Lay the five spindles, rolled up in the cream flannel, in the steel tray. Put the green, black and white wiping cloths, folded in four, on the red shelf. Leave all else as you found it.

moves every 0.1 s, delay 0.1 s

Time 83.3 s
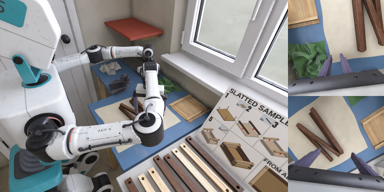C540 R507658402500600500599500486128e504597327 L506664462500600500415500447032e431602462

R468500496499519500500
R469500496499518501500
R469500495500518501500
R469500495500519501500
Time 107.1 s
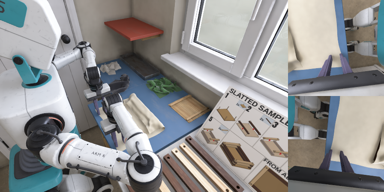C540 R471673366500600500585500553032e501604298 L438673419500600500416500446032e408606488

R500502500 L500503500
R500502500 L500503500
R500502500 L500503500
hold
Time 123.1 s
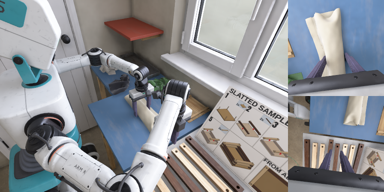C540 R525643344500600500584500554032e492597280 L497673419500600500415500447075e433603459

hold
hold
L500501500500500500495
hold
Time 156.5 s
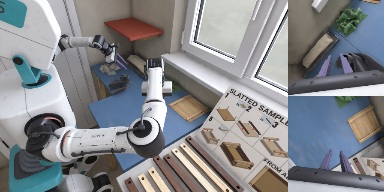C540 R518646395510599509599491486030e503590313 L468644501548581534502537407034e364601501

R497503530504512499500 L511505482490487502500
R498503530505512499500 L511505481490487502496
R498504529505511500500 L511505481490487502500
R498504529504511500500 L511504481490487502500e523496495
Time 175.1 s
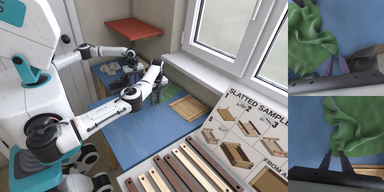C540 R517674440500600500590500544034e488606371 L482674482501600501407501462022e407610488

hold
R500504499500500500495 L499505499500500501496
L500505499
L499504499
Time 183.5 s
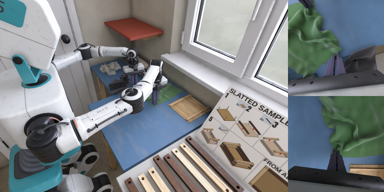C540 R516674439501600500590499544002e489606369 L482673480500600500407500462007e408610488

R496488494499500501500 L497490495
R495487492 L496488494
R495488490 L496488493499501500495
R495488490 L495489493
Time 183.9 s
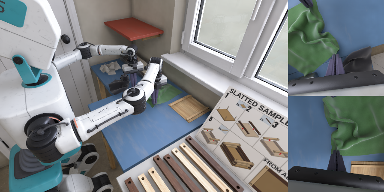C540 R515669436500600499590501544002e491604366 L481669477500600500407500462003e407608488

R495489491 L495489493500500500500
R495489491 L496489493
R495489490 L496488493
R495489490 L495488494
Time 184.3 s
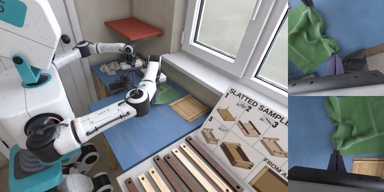C540 R513664432500600499590501544002e495601360 L479664474500600500407500463002e406606489

R495489490 L495489494
R496492493 L497492495
R498495495 L498495496
R499498498
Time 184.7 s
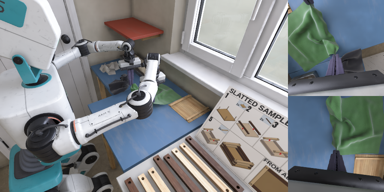C540 R511660428499600499590501544002e497599355 L478659472500600500407500463002e405604489

R499499499
hold
L500500500
hold
R500500499 L500499499
R498497495501500499500 L498496496500499499500
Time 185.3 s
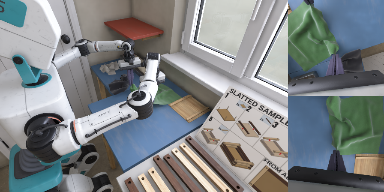C540 R511659428499600499590501544002e497598355 L477659472500600500407500463002e405604489

R495492491 L495493492501499499500
R492488486501499498500 L491489489501499498500
R490487482501499498500 L490486487501498498500
R489485481501499498500 L489485485501497498500
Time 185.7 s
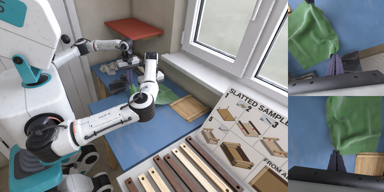C540 R509657425501600500590499544002e499597349 L476657469501600501408501462002e404603490

R489485481501499498500 L489486484501498498500
R489486482501499497500 L489486485501498498500
R490485482502499497500 L490485485501498498500
R490485481501498498500 L490485485502498497500
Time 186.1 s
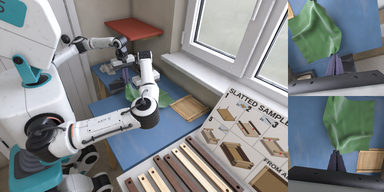C540 R504650416506600503589493546002e502593339 L471650462505600503409506458002e401600491

R490485481501498498500 L490485485502498497500
R489486481501499498500 L489486486501498498500e495485500
R489486481501499498500 L489486486501497498500e494479499
R488485482501499498500 L489485485501497498500
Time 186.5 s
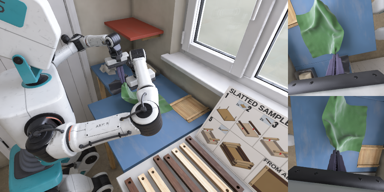C540 R500644408509599506587489548002e503590330 L467644456509599506411511456002e399595492

R488485483501499498500 L488485485500498498500
R488486483501498498500 L488486486500498498500
R487486482500498498500 L489485486501497498500
R488485482500499498500 L489485486501497498500e497483496
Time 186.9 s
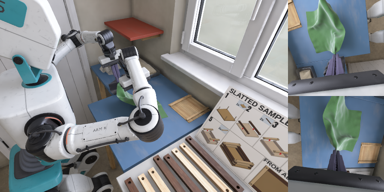C540 R494637400513599509586484549002e503587323 L461637449513599508413515452002e398590491

R488485482501499498500 L489485486501498498500e494478496
R488485482501499498500 L488485486501498498500e495481496
R488486483501498498500 L489486486501498498500
R491490487e495491489 L491490489500498499500
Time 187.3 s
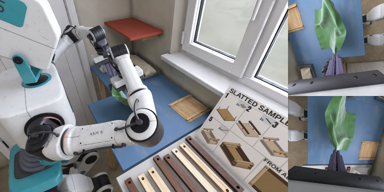C540 R489630391516598510584481551002e501584316 L456630443516598510416519450002e396582489

R494493492e495490492 L495493493500499499500
R497496496 L498497497
R499499499 L499499499
R500500500500500499500
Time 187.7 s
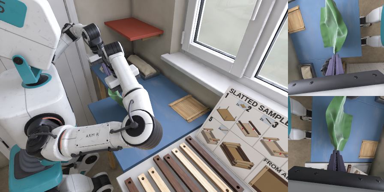C540 R486627388517598511583480552002e500581312 L454627439517598511417521448002e396579488

L500500500500499500500
hold
hold
hold
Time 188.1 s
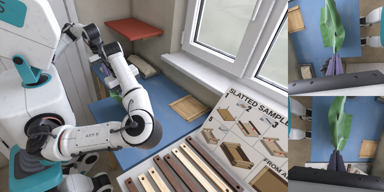C540 R486627387518598511583479551002e500581312 L454627439517598511417520448002e396579488

hold
R500499500 L500498500
R500494500e500493499 L500493500e499492500
R500486500e500486499 L500487500e499485500
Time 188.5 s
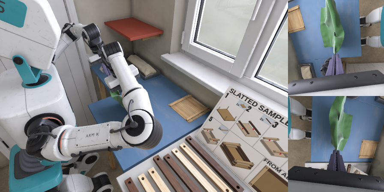C540 R486627387518598511583479551002e500581312 L454626439517598511417520448002e396579488

R500480500e500481500 L500481500e500481500
R500476500e500479500 L500476500e500479500
R500475500e500478500 L500475500e500478499
R500478500e500479500 L500478500e500479500
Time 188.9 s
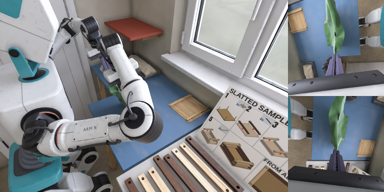C540 R486620387518598511583479551002e500573312 L454620439517598511417520448002e396571488

R500480500e500479500 L500480500e500480500
R500480500e500480500 L500480500e500480500
R500480500e500480500 L500480500e500480500
R500480500e500480500 L500480500e500479500
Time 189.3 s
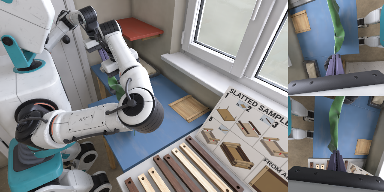C540 R486609387518598511583479551002e500564313 L454609439517598511417520448002e396562488

R500480501e500480500 L500480500e500480500
R500481500e500481500 L500481500e500481500
R500482500e500481499 L500482500e500481500
R500482500e500481499 L500482500e500481501
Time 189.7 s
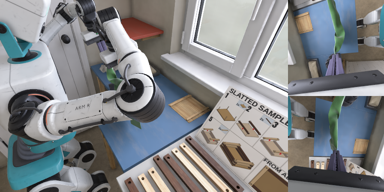C540 R486600387518598511583479552002e500555313 L454600439517598511417520448002e396553488

R500480500e500480499 L500480500e500480500
R500481500e500481499 L500481500e500480500
R500485500e501483499 L500485500e500482501
R500491500e501488499 L500491500e500488502
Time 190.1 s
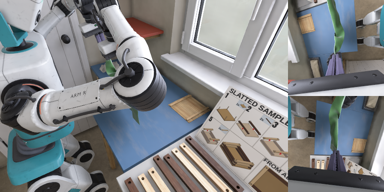C540 R486592387518598511583479552002e500546312 L454592439517598511417520448002e396544488

Re501495499
hold
hold
hold
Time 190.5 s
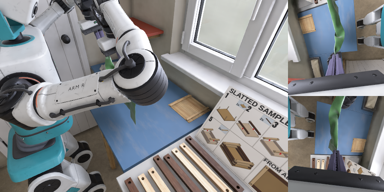C540 R486590387518598511583479552002e500543312 L454590439517598511417520448002e396541488

hold
hold
hold
hold
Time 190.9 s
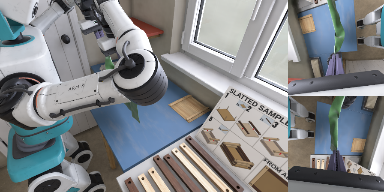C540 R486589387518598511583479551002e500543312 L454589439517598511417520448002e396541488

hold
hold
hold
hold
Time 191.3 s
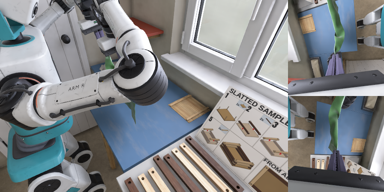C540 R486589387518598511583479551002e500543312 L454589439517598511417520448002e396541488

hold
hold
hold
hold
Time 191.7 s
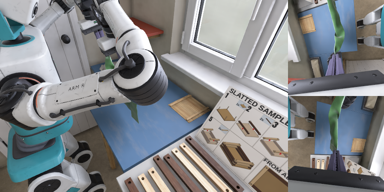C540 R486589387518598511583479551002e500543312 L454589439517598511417520448002e396541488

hold
hold
hold
hold
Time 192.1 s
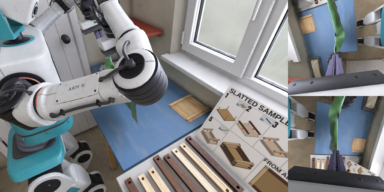C540 R486589387518598511583479552002e500543312 L454589439517598511417520448002e396541488

hold
R501500498 L500500502
R502500496 L499499503
R503499494 L497499504
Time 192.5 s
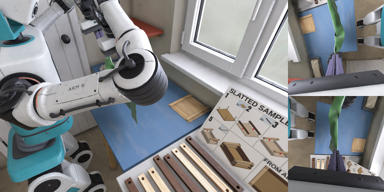C540 R486589387518598511583479551002e500543312 L454589439517598511417520448002e396541488

R504499493500499500500 L497500504
R505500493 L497500505
R505500493 L497499505500501499500
R504499493 L497499505
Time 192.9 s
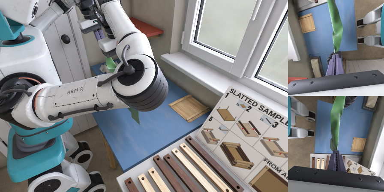C540 R488589384518598511583479552002e500545309 L452589441517598511417521448002e394542490

R504499493 L497500505
R504499494 L498500504
R502500496 L499500502
hold
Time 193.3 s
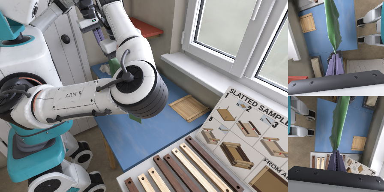C540 R490589381518598511583479552002e500546306 L451589443518598511417521448002e392543491

R500500500
L500500501
hold
hold
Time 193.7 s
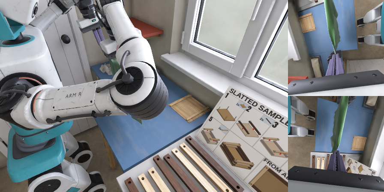C540 R490589381518598511583479552002e500546305 L451589443518598511417521448002e391543491

hold
hold
hold
hold
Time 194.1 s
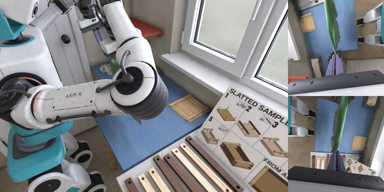C540 R490589381518598511583479552002e500546305 L451589444518598511417521448002e391543491

hold
hold
hold
hold
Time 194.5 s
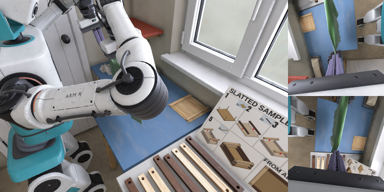C540 R490589381518598511583479552002e500546305 L451589444518598511417521448002e391543491

hold
hold
hold
hold
